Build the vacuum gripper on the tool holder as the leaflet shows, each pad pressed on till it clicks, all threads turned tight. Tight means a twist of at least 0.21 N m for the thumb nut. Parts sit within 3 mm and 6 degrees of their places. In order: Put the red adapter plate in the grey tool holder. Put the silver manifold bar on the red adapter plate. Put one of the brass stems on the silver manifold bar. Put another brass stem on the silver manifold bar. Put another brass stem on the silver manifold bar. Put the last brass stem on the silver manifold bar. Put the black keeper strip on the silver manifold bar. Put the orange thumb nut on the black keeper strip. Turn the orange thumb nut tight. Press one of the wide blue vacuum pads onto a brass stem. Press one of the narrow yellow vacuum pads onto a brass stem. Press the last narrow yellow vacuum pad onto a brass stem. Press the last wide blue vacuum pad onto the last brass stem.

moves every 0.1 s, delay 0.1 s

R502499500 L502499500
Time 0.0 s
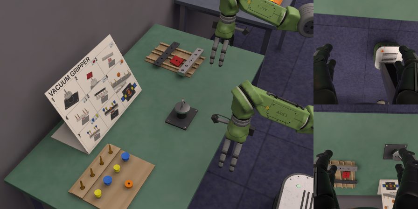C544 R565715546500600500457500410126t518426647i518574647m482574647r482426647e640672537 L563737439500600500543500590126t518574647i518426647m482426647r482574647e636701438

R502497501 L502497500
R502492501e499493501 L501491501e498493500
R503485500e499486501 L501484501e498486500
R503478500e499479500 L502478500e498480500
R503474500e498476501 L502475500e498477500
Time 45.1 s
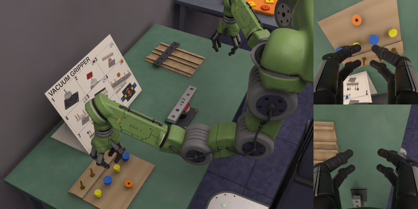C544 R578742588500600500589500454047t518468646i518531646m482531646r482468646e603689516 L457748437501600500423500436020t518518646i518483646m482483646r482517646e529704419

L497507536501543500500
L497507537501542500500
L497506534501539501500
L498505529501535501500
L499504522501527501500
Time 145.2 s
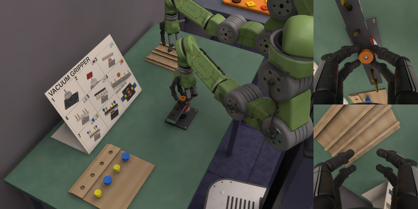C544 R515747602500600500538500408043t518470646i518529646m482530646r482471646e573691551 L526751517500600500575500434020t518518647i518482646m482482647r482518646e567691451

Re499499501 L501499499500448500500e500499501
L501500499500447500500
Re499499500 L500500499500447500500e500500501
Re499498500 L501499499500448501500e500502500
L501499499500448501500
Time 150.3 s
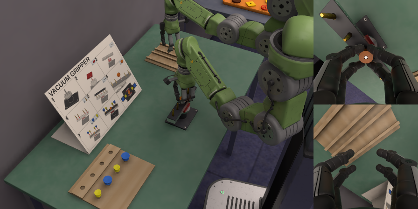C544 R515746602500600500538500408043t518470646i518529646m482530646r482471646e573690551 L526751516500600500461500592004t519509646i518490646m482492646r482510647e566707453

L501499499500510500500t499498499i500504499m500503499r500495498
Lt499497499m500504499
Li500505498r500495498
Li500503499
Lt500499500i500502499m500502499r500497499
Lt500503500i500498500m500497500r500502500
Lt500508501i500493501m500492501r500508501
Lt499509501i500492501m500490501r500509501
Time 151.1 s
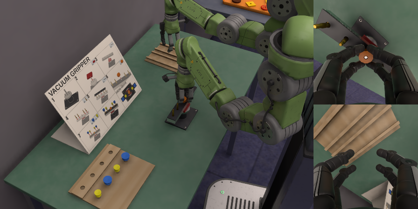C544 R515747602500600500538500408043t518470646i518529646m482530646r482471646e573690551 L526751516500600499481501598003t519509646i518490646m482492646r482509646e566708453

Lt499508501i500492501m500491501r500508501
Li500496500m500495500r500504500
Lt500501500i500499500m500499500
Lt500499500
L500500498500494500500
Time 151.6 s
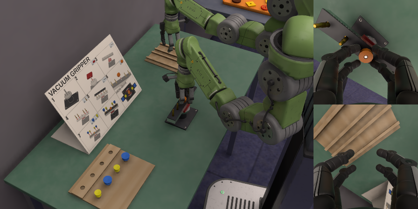C544 R515747602500600500538500408043t518470646i518529646m482530646r482471646e573690551 L526751516500600499481501598021t518519647i518482647m482482646r482518647e566708453

L501500498500483500500
L501499499500469500500
L501499499500457500500
L501500499501450500500
L501500499501448501500
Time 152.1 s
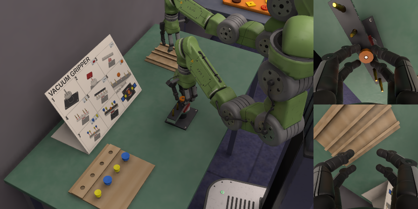C544 R515747602500600500538500408043t518470646i518529646m482530646r482471646e573690551 L526751516500600499434501575020t518518647i518482647m482482646r482518647e566706453

L501500498500448500500
L500499499500448500500
L500499499500448500500
L501499499500448500500
L501499498500448500500
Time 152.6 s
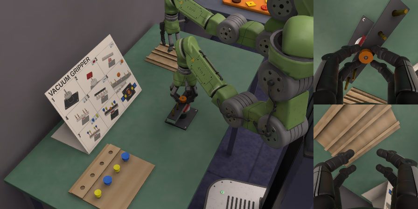C544 R515747602500600500538500408043t518470646i518529646m482530646r482471646e573690551 L526751516500600500401500486020t518518647i518482647m482482646r482518647e566701452

L501499498500448500500e500495500
L501499499501448500500
L501500499500448500500
L500500499500447500500
L500499499500448500500
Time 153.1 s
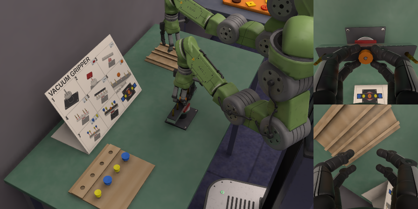C544 R515746602500600500538500408043t518470646i518529646m482530646r482471646e573690551 L526751516500600500458500409020t518518647i518482647m482482646r482518647e567697451

L501499499500448500500
L501499499501448500500
L501499499501448500500
L500499498500448500500
L501500498500448500500e500496500
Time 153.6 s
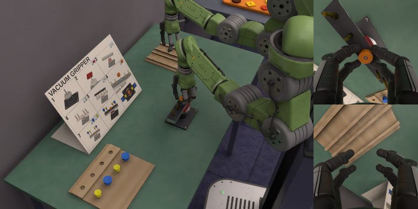C544 R515746602500600500538500408043t518470646i518529646m482530646r482471646e573690551 L526751517500600500553500415020t518518647i518482647m482482646r482518647e567692451

L501500499500448501500
L501499499500448500500
L501499499500448500500
L501499499500448500500
L501499499500448501500
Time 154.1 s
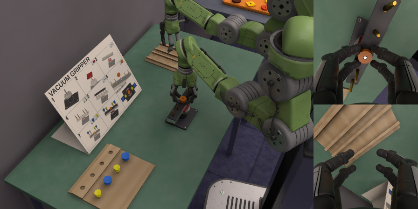C544 R515747602500600500538500408043t518470646i518529646m482530646r482471646e573690551 L526751516500600500600500497020t518518647i518482647m482482646r482518647e567688451

L500499499501448501500
L500499499501448500500
L501499498500453500500
L501500499500463500500
L501500499500476500500
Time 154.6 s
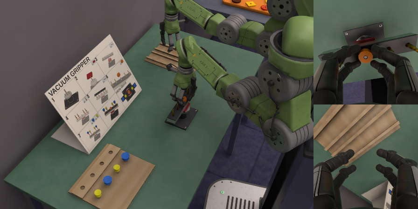C544 R515747602500600500538500408043t518470646i518529646m482530646r482471646e573690551 L526751516500600500562500578020t518518647i518482647m482482646r482518647e567684451

L501499499500489500500
Le501523499
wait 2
Lt500494500i500505500m500505500r500495500
hold
Lt500494500i500505500m500505500r500495500
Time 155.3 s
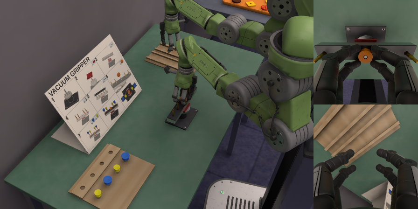C544 R515747602500600500538500408043t518470646i518529646m482530646r482471646e573690551 L526751516500600500549500587018t518516647i518483647m482483647r482517647e567683451

Lt500498500i500501500m500501500r500499500
Lt500492497i500510497m500509497r500491497
Lt500490496i500514495m500513495r500487495
L500499498500507500500i500512495
L500499498500519500500t500493497i500510496m500509497r500492497
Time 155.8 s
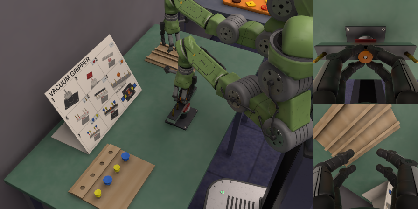C544 R515747602500600500538500408043t518470646i518529646m482530646r482471646e573690551 L526751516500600500549500587002t518509646i518490646m482492645r482507645e567683451

L501499499500532500500m500507497r500493497
L501499499500545500500t500496498i500506497m500505498r500495498
L500499499501552500500t500498499i500505498m500503499r500497499
L500499499501553500500i500503499m500502500r500498500
L501499499500554500500t499499500m500501500r500498500
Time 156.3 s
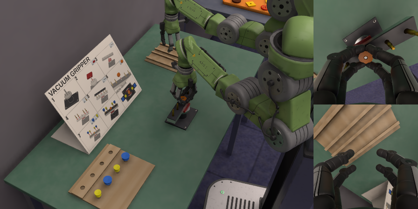C544 R515747602500600500538500408043t518470646i518529646m482530646r482471646e573690551 L526751516500600500592500538000t519507645i518492645m482494645r482508645e567685451

L501499499500554500500t499500500i500502500m500499500r500499500
L501499499500554500500i500501500
L501499499500554500500t500501500m500499500r500501500
L501499499500554500500
L501499499500554500500i500500499m500499501
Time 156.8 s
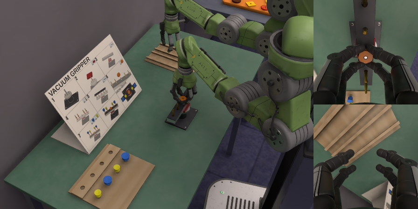C544 R515747602500600500538500408043t518470646i518529646m482530646r482471646e573690551 L526751516500600500586500449001t519508646i518491646m482492645r482508645e567689451

L501499499500554500500m500498501r500501501
L501499498500554500500i500499500
L501500498500554500500i500501500m500499500
L501500499500554500500r500499500
L501499499500554500500
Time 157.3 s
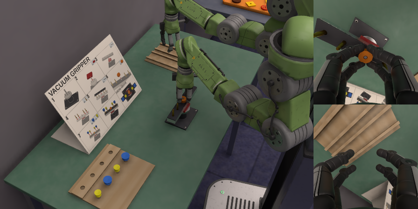C544 R515747602500600500538500408043t518470646i518529646m482530646r482471646e573690551 L526751516500600500492500400003t519509646i518489646m482492646r482510646e567693451

L501499499500554500500
L501500499500554500500r500500499
L501499499500554500500i500501500m500499501
L501499498500554500500
L501499498500554500500i500502499m500501500r500498500
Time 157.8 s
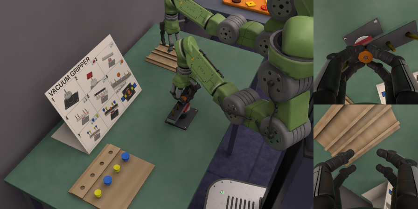C544 R515747602500600500538500408043t518470646i518529646m482530646r482471646e573690551 L526751517500600500416500446003t519509646i518490646m482492645r482510646e566697451

L501499498500554501500t499498500i500503499
L501500498500554501500i500502499m500499500
L501499498500549500500r500499499
L501499498500539500500i500501500m500497501r500499500
L500499498500525500500t499501500r500499500
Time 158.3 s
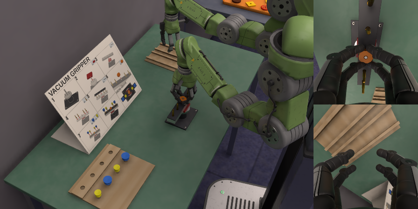C544 R515747602500600500538500408043t518470646i518529646m482530646r482471646e573690551 L526751517500600500410500543001t519507646i518490646m482494645r482510646e566701451

L501499498500511500500r500499500
hold
L500499498
hold
L500497498t499503501i500500499m500494501r500501499
L500493498t499510502i500494500m500488502r500507500
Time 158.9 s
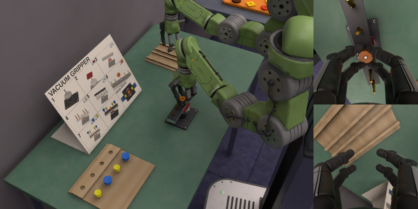C544 R515747602500600500538500408043t518470646i518529646m482530646r482471646e573690551 L526751517500600500427500568002t520507645i518489647m482495645r482511647e566702452

L500490498t499517501i500488500m500481502r500513500
L500488498t499516500i500487500m500481501r500514500
L501490498m500488500
L501490499i500495500
L501492499500494500500m500498500
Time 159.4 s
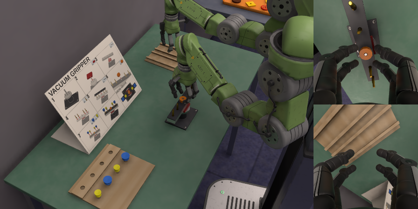C544 R515746602500600500538500408043t518470646i518529646m482530646r482471646e573690551 L526747516500600500427500568032t519525646i518476647m482476646r482525646e566700452

L500495500500485500500
L499498499500474500500
L497499499500464500500
L497500499500458500500
L498499499500456500500
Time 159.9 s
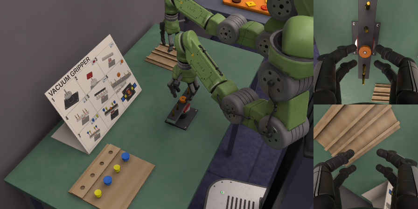C544 R515747602500600500538500408043t518470646i518529646m482530646r482471646e573690551 L525745516500600500407500537035t519526646i518474647m482474646r482526646e566697452

L498499499500455500500
L498500499501455500500
L497500499500455501500
L498499499500455500500
L498499499501456500500
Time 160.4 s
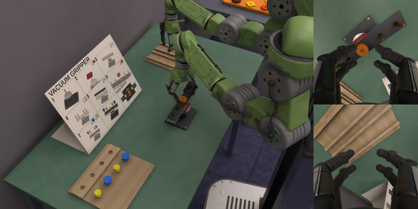C544 R515747602500600500538500408043t518470646i518529646m482530646r482471646e573690551 L523745517500600500411500454035t519526646i518474647m482474646r482526646e565692452

L498499499500456500500
L498499499500458500500
L498499499500464500500
L498500499500473500500
L499499499501481501500
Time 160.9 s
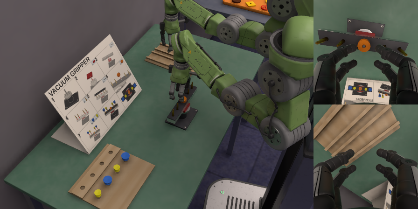C544 R515747602500600500538500408043t518470646i518529646m482530646r482471646e573690551 L522745517500600500469500405035t519526646i518474647m482474646r482526646e564688453

L500501499501489501500
L501504499500496500500
L501506499
L501506499
L501506499
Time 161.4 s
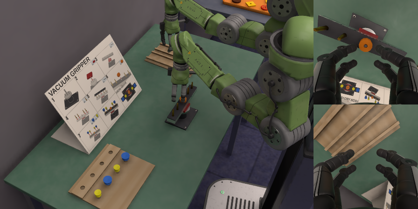C544 R515746602500600500538500408043t518470646i518529646m482530646r482471646e573690551 L521746517500600500488500401035t519526646i518474647m482474646r482526646e564688453

L501506498
L501506498
L501507499
L501505499
hold
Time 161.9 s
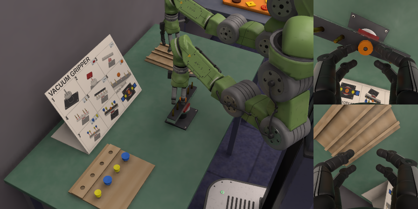C544 R515746602500600500538500408043t518470646i518529646m482530646r482471646e573690551 L521751517500600500488500401035t519526646i518474647m482474646r482526646e564689452

hold
hold
L500499499t500495500i500506500m500505500r500495500
Lt500490500i500511500m500511500r500489500
Lt500489500i500512500m500511500r500489500
Li500501499r500492500
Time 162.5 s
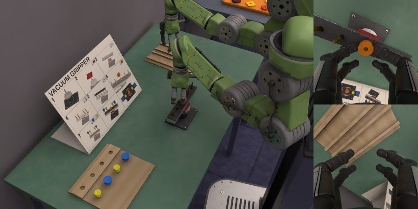C544 R515747602500600500538500408043t518470646i518529646m482530646r482471646e573690551 L521751517500600500488500401025t519520647i518479647m482480646r482520646e564690453

L501500499t500490496i500517493m500512495r500488495
Lt500480489i500533483m500525486r500475486
Lt500472484i500543474m500532478r500468478
Li500541475m500524484r500476484
L501498499500501500500t499470485i500543475m500525485r500475485
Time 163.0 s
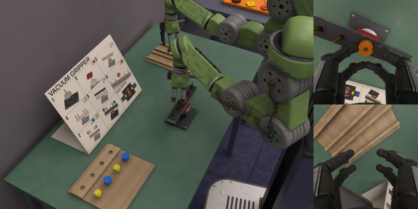C544 R515747602500600500538500408043t518470646i518529646m482530646r482471646e573690551 L521751517500600500488500401021t519518646i518481646m482495640r482505640e564690453

L501498500500505500500
L501499501501511500500
L502499502501517500500
L502499502500520500500
L502499502500519500500
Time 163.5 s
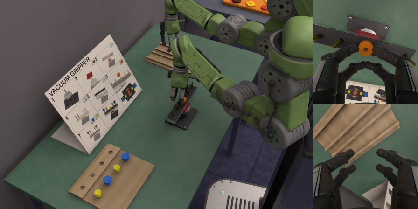C544 R515746602500600500538500408043t518470646i518529646m482530646r482471646e573690551 L521751518500600500470500405021t519518646i518481646m482495641r482505641e564690453

L502499502500517500500
L502498501500511500500
hold
L501499499
hold
L501499499500501500500
L501499500500506500500
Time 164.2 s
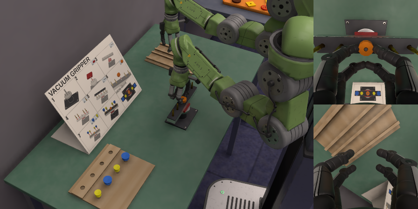C544 R515747602500600500538500408043t518470646i518529646m482530646r482471646e573690551 L522751519500600500452500412021t519519646i518481646m482495641r482505641e564691454

L502499500500512500500
L503499501500517500500
L503499501500521500500
L503499501500521500500
L503499501500517500500
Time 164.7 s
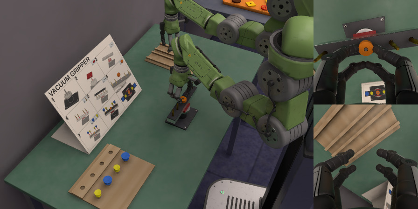C544 R515747602500600500538500408043t518470646i518529646m482530646r482471646e573690551 L522751520500600500434500425022t520519646i518481646m482495641r482505641e564692454

L502499500500510500500
hold
hold
L501499499500502500500t499476489i501534483m500519489r500481489
Lt499492497i500513496m500507497r500493497e499510500
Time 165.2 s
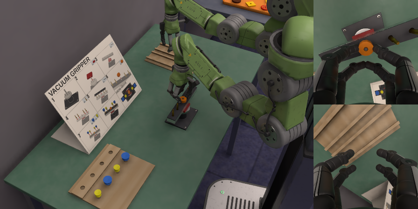C544 R515747602500600500538500408043t518470646i518529646m482530646r482471646e573690551 L523751520500600500424500436022t520519646i518481646m482495641r482505641e564692455

Lt500501500i500500501m500499500r500501500e500509500
Lt499501500i500499500
L501499498t499501500i500498500m500499500r500501500
Lt500501500i500498499m500499500r500501500
Lt500505500i500495499m500492501r500508501
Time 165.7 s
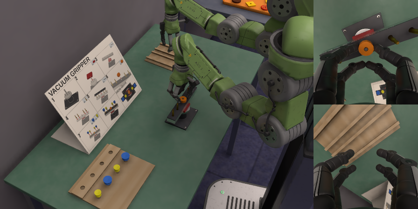C544 R515746602500600500538500408043t518470646i518529646m482530646r482471646e573690551 L523751520500600500423500437028t520522647i518478647m482493642r482507642e564694455

Lt499507500i500495499m500486503r500513503
Lt499504500i500497500m500486504r500514504
Lt499500500m500489503r500511503
hold
L501497499m500496501r500504501
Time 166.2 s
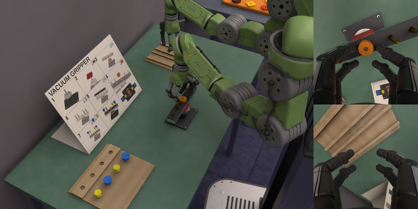C544 R515747602500600500538500408043t518470646i518529646m482530646r482471646e573690551 L523751520500600500422500437037t519527647i518473647m482477646r482523646e564694455

L501495498501498500500
L500496497501490500500
L498497496500479500500
L497498495500465500500
L497499493500456500500
